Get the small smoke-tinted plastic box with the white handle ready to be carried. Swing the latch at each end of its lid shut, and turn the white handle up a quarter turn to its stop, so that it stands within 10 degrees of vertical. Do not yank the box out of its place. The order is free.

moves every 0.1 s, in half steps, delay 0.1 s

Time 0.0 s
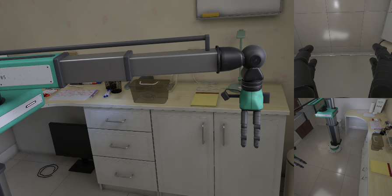C521 R574617458500600500531500595126t518426647i518574647m482574647r482426647e549556461

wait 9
R500500503t500501500i500499500m500499500r500501500
R496500522500502500500t500509500i500491500m500491500r500509500
R491500546t500512500i500488500m500488500r500512500
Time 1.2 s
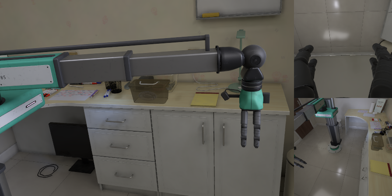C521 R573617459500600500531500595126t518427647i518573647m482573647r482427647e548556463

R486500574503504500500t500511500i500489500m500489500r500511500
R482500593504506502500t500508499i500490499m500490499r500510499
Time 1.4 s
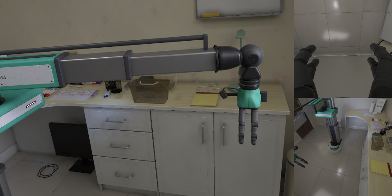C521 R572617466500600500532500595111t518436647i518564647m482564647r482436647e547556470

R480500604504506502500t500506500i500489500m500489500r500511500
R479500613503508500500t500505500i500489500m500489500r500511500
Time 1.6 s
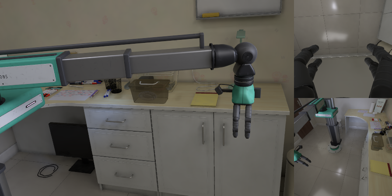C521 R570617477499600502534499594101t518441647i518558647m482558647r482442647e545556479

R478500615503508500500t500506500i500488500m500488500r500512500
R478500615504506502500t500507500i500489497m500489497r500511497
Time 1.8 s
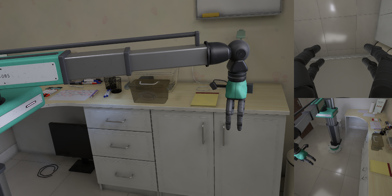C521 R568617490499600503537498593092t518444647i518551647m482551647r482449647e543556490

R477500614504506502500t500508500i500489493m500489493r500511493
R477500614504508502500t500508500i500488486m500488486r500512486
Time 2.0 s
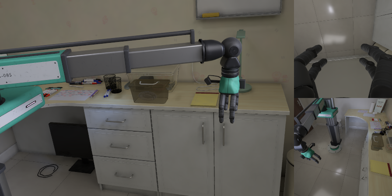C521 R565617502498600504540497592079t518448647i518544645m482544645r482456645e541556501

R479500613504508502500t500509497i500488486m500488486r500512486
R480500614504508502500t500509493i500489490m500489490r500511490
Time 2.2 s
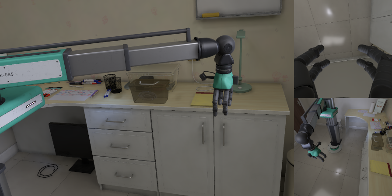C521 R563617512498600505542496591070t518452647i518538640m482538640r482462640e540556506

R478500615504508502500t500509490i500489496m500489496r500511496
R478500615504506502500t500512487i500489499m500489499r500511499
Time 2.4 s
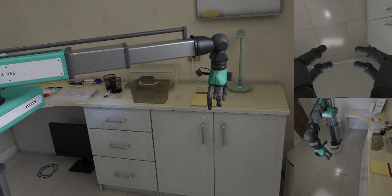C521 R561617528497600506545496589053t518460642i518529631m482529631r482471631e537556523

R478500615504506502500t500511490i500493500m500493500r500507500
R477500614504508502500t500509494i500495500m500495500r500505500
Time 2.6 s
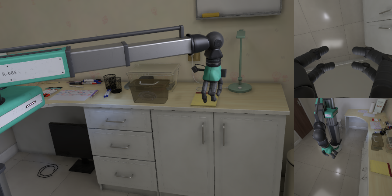C521 R558617541497600507548495588039t518467634i518523631m482523631r482477631e535556533

R477498614504508502500t500506498i500496500m500496500r500504500
R478498615504506502500t500507499i500497500m500497500r500503500
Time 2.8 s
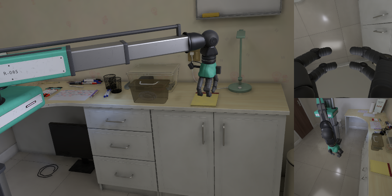C521 R556617554496600509550494586032t518472631i518520631m482520631r482480631e534555544

R478500615504506502500t500506500
R478500615504508502500t500505500
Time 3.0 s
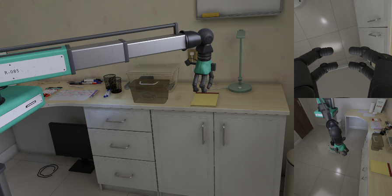C521 R553617567496599510552494585026t518476630i518518631m482518631r482482631e532556555

R480498614504508502500t500504500
R479498613504506502500t500502499i500495498m500495498r500505498
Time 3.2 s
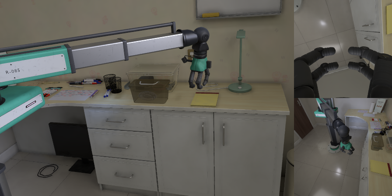C521 R551617580495599511555493583023t518479631i518518631m482518631r482482630e530555566

R477500614504506502500t500502500i500500501m500500501r500500501
R477500617504508502500i500501500m500501500r500499500
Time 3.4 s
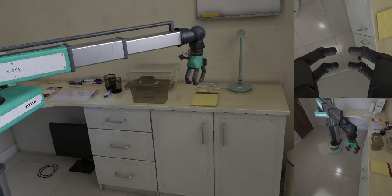C521 R548616593495599512557493582019t518481630i518516630m482516630r482484630e529556577

R478498615504508502500
R479498613504506502500r500499500
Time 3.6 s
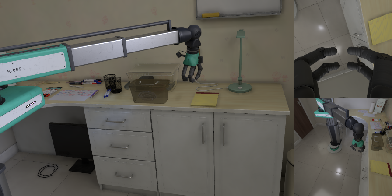C521 R546616606494599514560492580019t518482631i518517631m482517631r482483631e527556588

R479498613504506502500
R478498615505508504500
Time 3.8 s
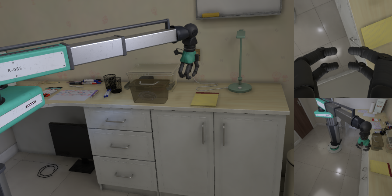C521 R544616619494599515562492578020t518482631i518518630m482518630r482482630e526556599

R478498615505508504500
R479498613502506503500
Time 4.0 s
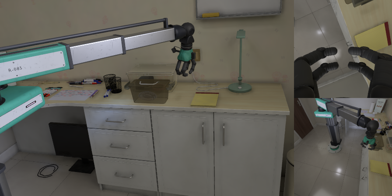C521 R541616632493598517565491576020t518482631i518518630m482518630r482482630e525556610

R481498601502506503500
R483498588503506500500
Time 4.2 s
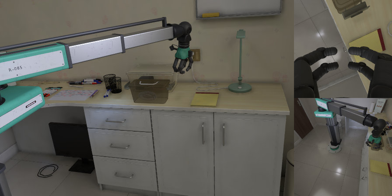C521 R539616641493598517566492575020t518482631i518518630m482518630r482482630e524556616

R487498565503504500500
R491498546
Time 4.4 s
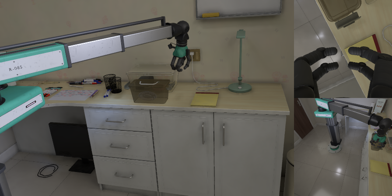C521 R537616653493598519568491573020t518482631i518518630m482518630r482482630e522556627

R496500522
hold
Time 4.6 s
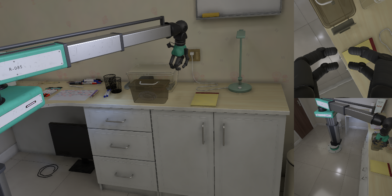C521 R537616657492598519568491573020t518482631i518518630m482518630r482482630e522556629

R500498500
hold
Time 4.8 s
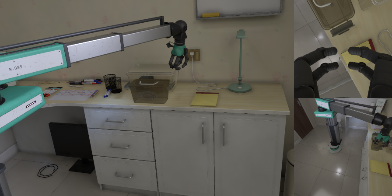C521 R536616658492598519568491573020t518482631i518518630m482518630r482482630e522555630

R500500500
R499508498e500508497
